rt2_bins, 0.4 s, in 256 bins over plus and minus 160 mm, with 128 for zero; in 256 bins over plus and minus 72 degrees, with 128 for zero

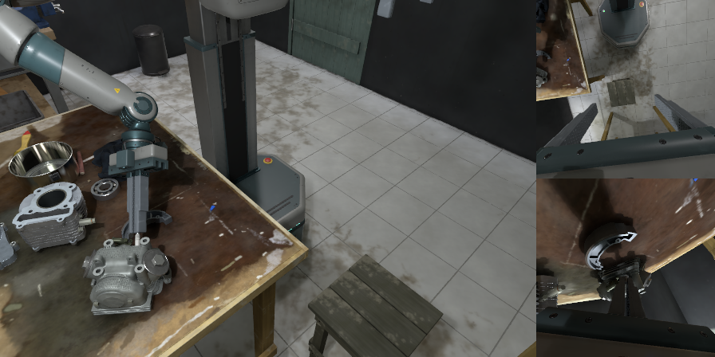R 432 -611 71, 65 -47 -60, 75 53 39, 4. L 616 -73 455, 0 0 -100, 0 100 0, 128. Camera 968 -717 633, -56 49 -67, 65 76 1

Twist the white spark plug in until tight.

0 127 128 128 128 129 129 216 128 128 128 128 128 128 0
